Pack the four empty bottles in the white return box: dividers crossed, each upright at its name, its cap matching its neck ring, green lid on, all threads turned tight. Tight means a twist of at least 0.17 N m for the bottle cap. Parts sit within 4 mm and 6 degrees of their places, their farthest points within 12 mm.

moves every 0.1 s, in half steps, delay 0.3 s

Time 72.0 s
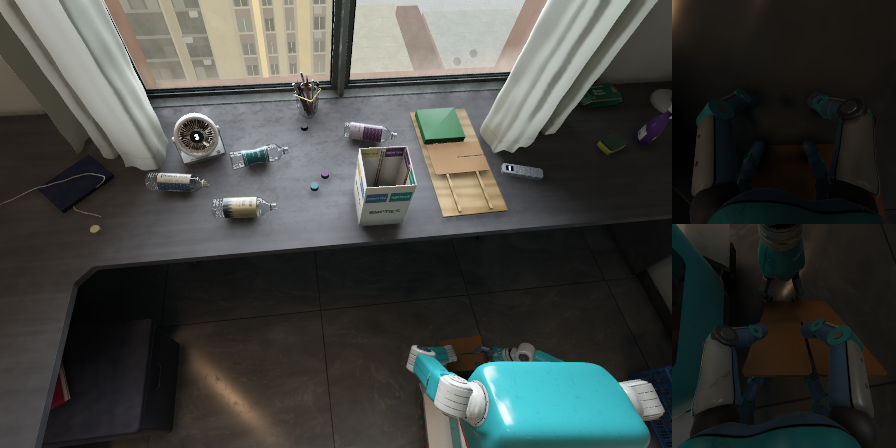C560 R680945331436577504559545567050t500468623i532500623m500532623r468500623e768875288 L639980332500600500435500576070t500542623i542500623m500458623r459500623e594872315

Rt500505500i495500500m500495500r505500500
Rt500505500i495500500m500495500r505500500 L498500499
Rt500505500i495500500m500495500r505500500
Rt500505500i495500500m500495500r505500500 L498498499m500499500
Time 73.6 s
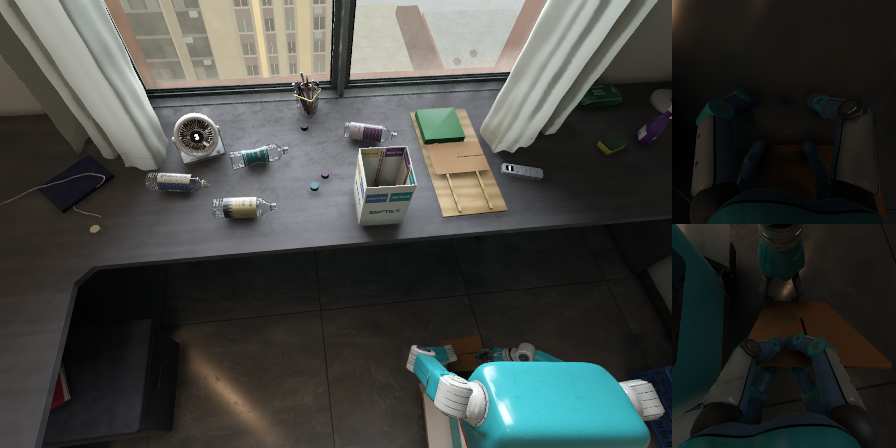C560 R680945331436577504559545567007t500491624i510500624m500511624r489500624e768875288 L638980332500600500435500576070t500542623i542500623m500458623r458500623e594872315

Rt500523485i471500476m500468477r532500476
Rt500524482i469500472m500467472r533500472
Rm500468474r532500473
Rt500523483 L500500500
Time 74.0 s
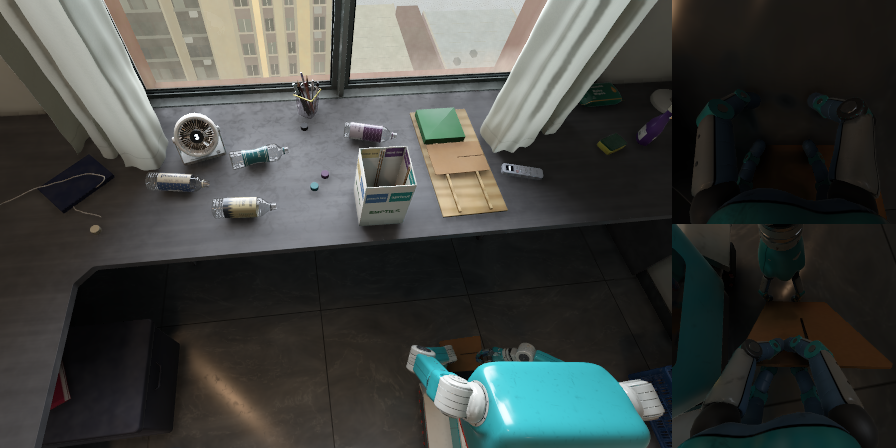C560 R680945331436577504559545567003t500493623i507500623m500509623r492500623e768875288 L638980332500600500435500576070t500542623i542500623m500458623r458500623e594872315

hold
L500498500
Lr501500500
hold
R502494501 L498496499
R507486499 L489488499
R514474499 L478474502
R521456500501498498500 L466448504500504500500m500501500
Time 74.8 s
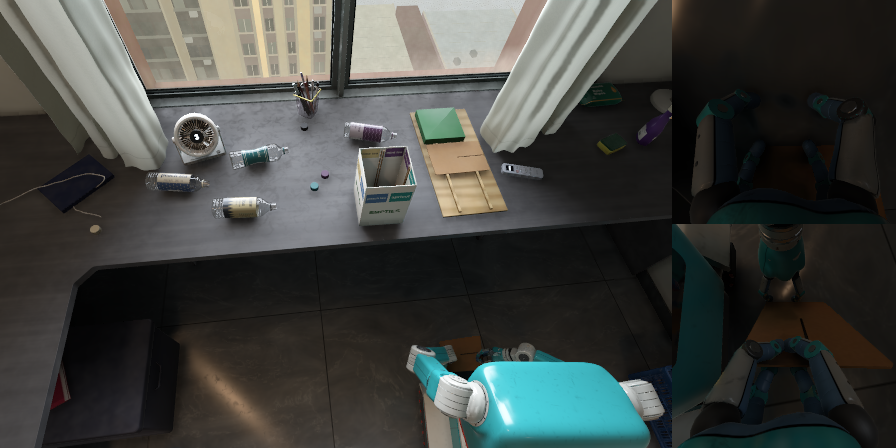C560 R680945331436577504559545567001t500494623i507500623m500508623r492500623e768875288 L638980332500600500435500576070t500542623i542500623m500458623r458500623e594872315

R522436501504496497500 L457424508500508500500
R520414505509490496500e544476511 L457406510500512500500
R519396506513484493500e545470525 L466394511500518500500e420442540
R517384510517478491500 L471390511498522499500e431434541
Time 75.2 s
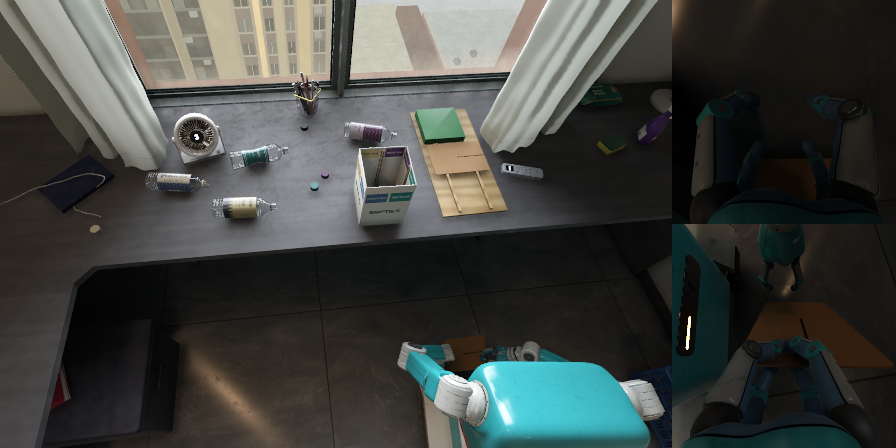C560 R683938331437577504558544568001t500494623i507500623m500508623r492500623e771874288 L633972332500600500436499577071t500542623i542500623m500458623r459500623e586869318

R515380511519474490500 L473390512498524499500e439432539
R514380512519470490500 L474390510500526500500e446430534
R515382513520468488500 L475388511500528500500e453428531
R518382513521466487500 L479386513500530500500e458424529
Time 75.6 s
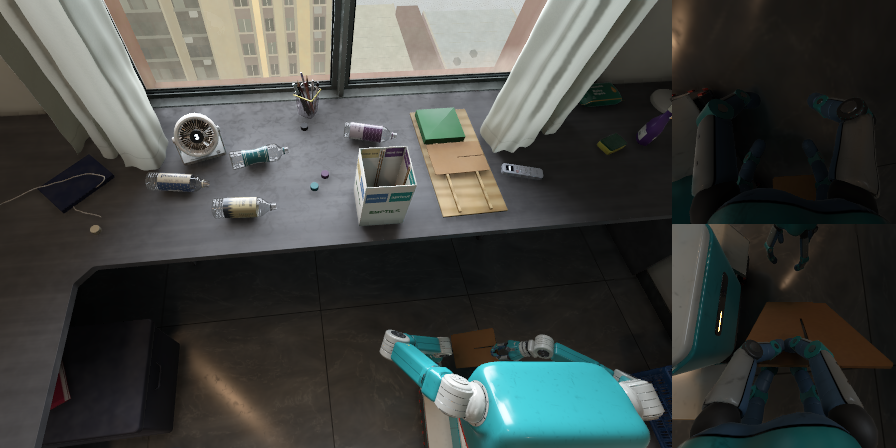C560 R688915332440580504551533579001t500494623i507500623m500508623r492500623e781867292 L625950335500600500448500585070t500542623i542500623m500458623r459500623e568857326

R518382513521462487500i469499472r531499474 L481388513497532501500e464422528
R518382513522460485500 L481388513497532501500e467420523
R520382514522458485500 L480388514500532500500e468418516
R521382516522454485500 L482388515500532500500e470418513
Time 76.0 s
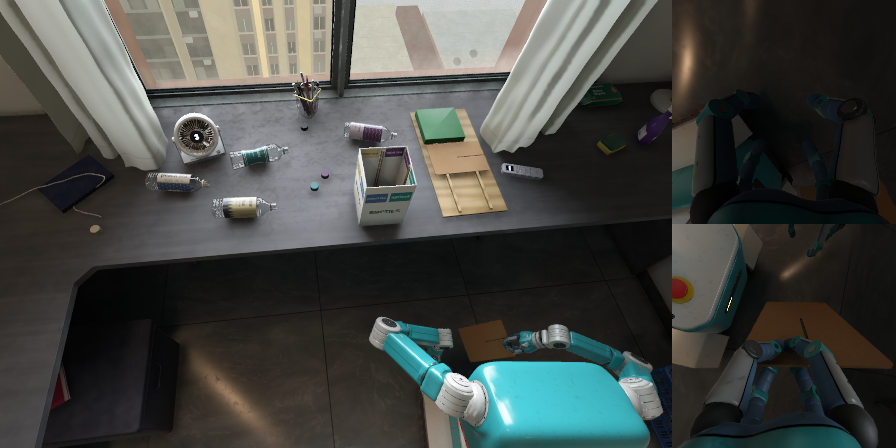C560 R692890335447585503531516594001t500494623i507500623m500508623r492500623e786858306 L620926337500600501467499595070t500542623i542500623m500458623r459500623e557841333

R521382516523452483500 L485388514500532500500e475416509
R522382514521450482500i469499472m500469475r531499474 L485386514500534500500
R522382514519448483500i469499472r531499474 L486386513498534499500
R522386517517446482500i469499472r531499474 L488388514497534501500
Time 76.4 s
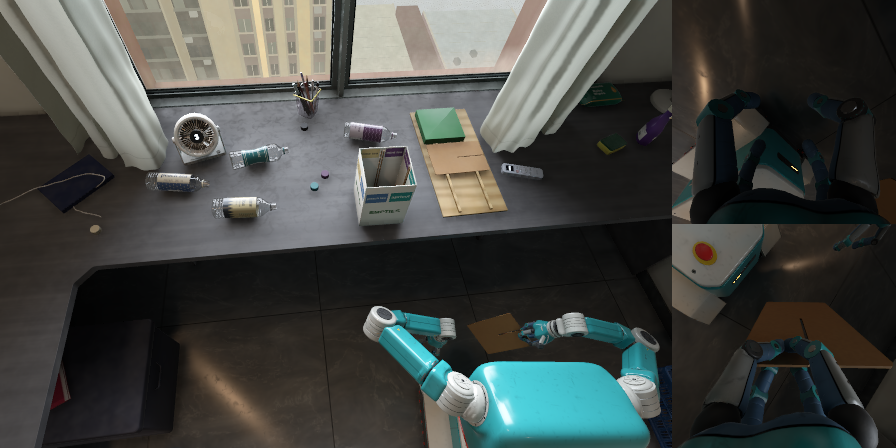C560 R696865338457590503499497600001t500494623i507500623m500508623r492500623e787842324 L616902341500600501491499600070t500542623i542500623m500458623r459500623e550823337

R524384518517446482500i469499472r531499474 L488386516500534500500
R523384515514444483500i469499472r531499474e489394535 L488386514500534500500e484422484
R523384515514444483500i469499472r531499474e498374520 L488386514500534500500e486424480
R525384516513444482500i469499472r531498474e503366504 L489386515500532500500
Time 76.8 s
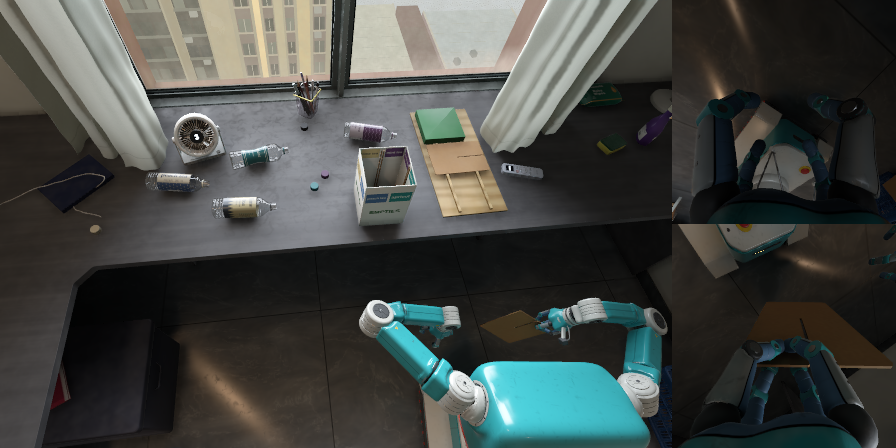C560 R702840342468595502460485590001t500494623i507500623m500508623r492500623e785822338 L613878344500600500517500598070t500542623i542500623m500458623r459500623e544806336

R527382517510442483500i469499472r531498474e505366487 L489386515500532500500
R527384517509444484500i469498472r531498474e501376478 L492386514499530502500
R527384517507446483500i469498472r531498474e493390475 L492384514500530500500e500474491
R527386517505446482500i469498471r531498474e487400474 L492386514498530499500e498462483
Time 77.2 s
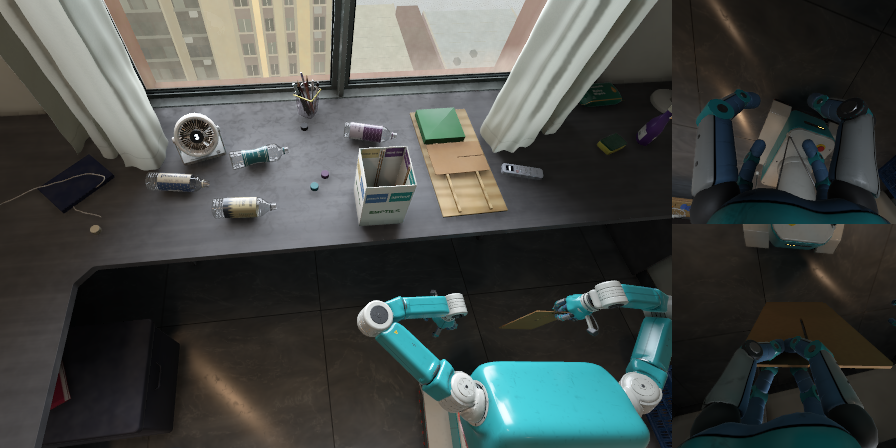C560 R707815345481598501424485564001t500494623i507500623m500508623r492500623e784796342 L610853347500600501541499591070t500542623i542500623m500458623r459500623e541789331

R527386517504448484500i468498471r531498474e483408470 L489390515498526499500e503452486
R530388517502454488500i468498471r531498474e481416469 L492390514500524500500
R525398516501462489500i468498471r531498474e481428469 L493404512500520500500
R519424511502474492500i468498471r531498474e484442471 L495428509500514500500
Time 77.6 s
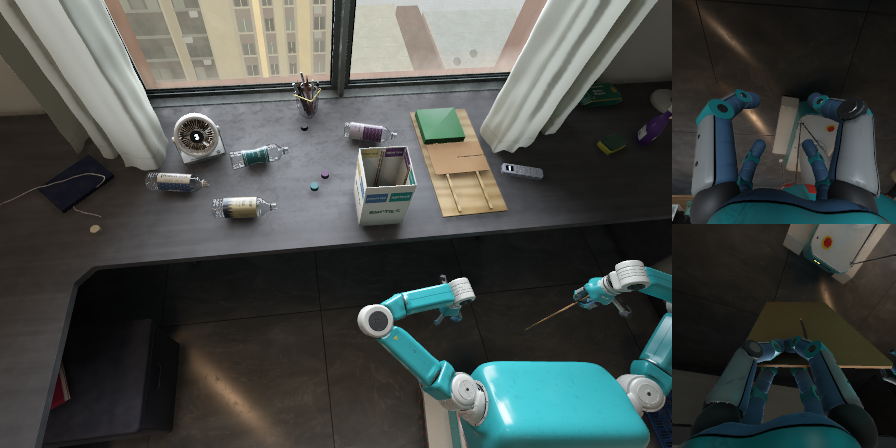C560 R714791349493600500404493527001t500494623i507500623m500508623r492500623e782771337 L608829350500600500560500580070t500542623i542500623m500458623r459500623e540780327

R511452504500484496500i468498471r531498474e491456472 L497452505500508500500
R505476503501492498500i468498471r531498474e496474482 L499476502
Ri468498471r531498474
Ri468498471r531498474
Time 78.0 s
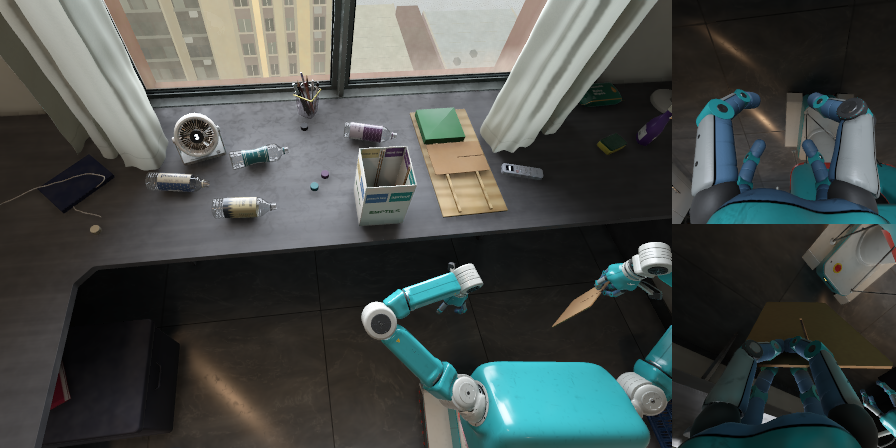C560 R719772352499600500400499503001t500494623i507500623m500508623r492500623e778755330 L607811352500600500570500571070t500542623i542500623m500458623r459500623e541773326

Ri468498471r531498474
Ri468498471r531498474
Ri468498471r531498474
Ri468498471r531498474
